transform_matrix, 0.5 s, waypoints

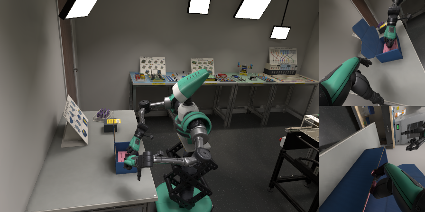R 494 155 903, 58 -5 -81, 1 100 -5, 8, tips 14 34 124, 22 58 126, 5 57 125, -10 43 56, -22 42 51. L 491 458 1023, 9 -18 -98, -48 85 -20, 96, tips 15 12 123, 23 -106 124, 6 -106 125, -10 -40 66, -21 -39 60. Base. Camera 590 1448 1845, -20 -90 -40, -98 19 7
right matrix: -0.811 0.012 0.585 0.494 -0.021 0.999 -0.050 0.155 -0.585 -0.052 -0.810 0.903; gripper: 0.008; thumb: 0.014 0.034 0.124; index: 0.022 0.058 0.126; middle: 0.005 0.057 0.125; ring: -0.010 0.043 0.056; little: -0.022 0.042 0.051
left matrix: -0.870 -0.484 0.093 0.491 -0.493 0.851 -0.181 0.458 0.009 -0.203 -0.979 1.023; gripper: 0.096; thumb: 0.015 0.012 0.123; index: 0.023 -0.106 0.124; middle: 0.006 -0.106 0.125; ring: -0.010 -0.040 0.066; little: -0.021 -0.039 0.060
base: 0.000 0.000 0.000

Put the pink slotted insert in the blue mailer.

right matrix: -0.806 -0.040 0.591 0.498 -0.064 0.998 -0.019 0.156 -0.589 -0.053 -0.806 0.905; gripper: 0.000; thumb: 0.017 0.063 0.112; index: 0.020 0.041 0.120; middle: 0.005 0.046 0.118; ring: -0.010 0.044 0.055; little: -0.021 0.041 0.052
left matrix: -0.870 -0.484 0.093 0.491 -0.493 0.851 -0.181 0.458 0.009 -0.204 -0.979 1.023; middle: 0.006 -0.107 0.125
